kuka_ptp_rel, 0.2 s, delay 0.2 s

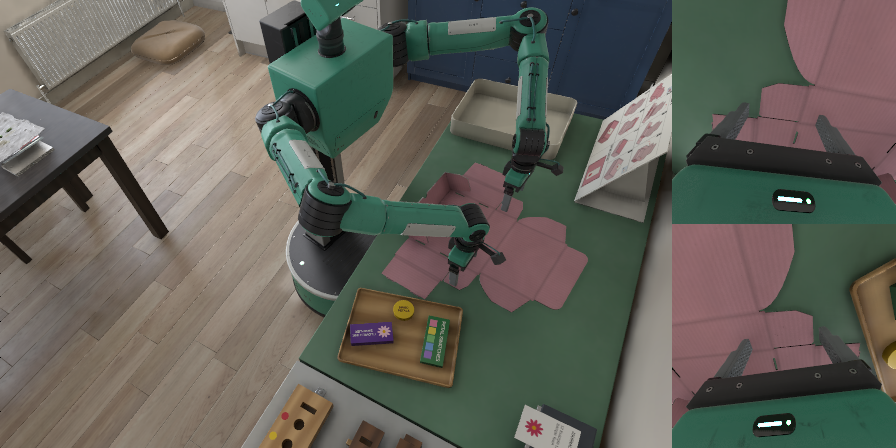R joints 102 28 -122 90 -76 63 -130, 630 -142 44, -1 5 -100, 9 -99 -5, 100. L joints 99 35 -115 97 97 -66 64, 604 163 48, 0 -6 -100, 8 -99 6, 100. Torso joints 580. Base. Camera 944 -818 1135, -49 40 -77, 72 68 -11

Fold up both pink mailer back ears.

R: PTP_REL {A1 -1.04, A2 -0.44, A3 0.15, A4 -0.71, A5 -0.29, A6 -0.77, A7 0.01}
L: PTP_REL {A1 -1.14, A2 -0.54, A3 0.21, A4 -0.87, A5 -0.14, A6 0.79, A7 -0.29}
